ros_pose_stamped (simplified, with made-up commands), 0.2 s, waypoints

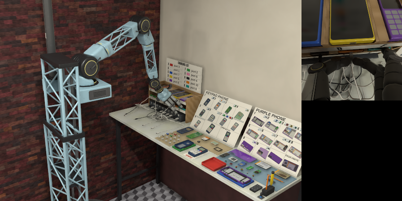R 834 109 105, 60 -8 -80, -10 -99 3, 4, tips 0 -16 157, 30 95 177, 0 12 161, -30 95 176. Camera -784 -1840 1063, 55 76 -34, 81 -58 1
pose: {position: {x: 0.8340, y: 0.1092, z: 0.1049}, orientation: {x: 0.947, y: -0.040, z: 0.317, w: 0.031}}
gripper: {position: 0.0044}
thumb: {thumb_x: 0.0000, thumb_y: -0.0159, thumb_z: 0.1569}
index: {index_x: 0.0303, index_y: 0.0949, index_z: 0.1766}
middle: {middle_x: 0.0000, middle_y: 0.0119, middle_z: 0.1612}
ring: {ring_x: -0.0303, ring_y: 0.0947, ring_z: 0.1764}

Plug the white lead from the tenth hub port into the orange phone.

pose: {position: {x: 0.8345, y: 0.1091, z: 0.1061}, orientation: {x: 0.947, y: -0.040, z: 0.317, w: 0.031}}
gripper: {position: 0.0000}
thumb: {thumb_x: 0.0000, thumb_y: -0.0113, thumb_z: 0.1545}
index: {index_x: 0.0303, index_y: 0.0948, index_z: 0.1767}
middle: {middle_x: 0.0000, middle_y: 0.0047, middle_z: 0.1571}
ring: {ring_x: -0.0303, ring_y: 0.0937, ring_z: 0.1764}
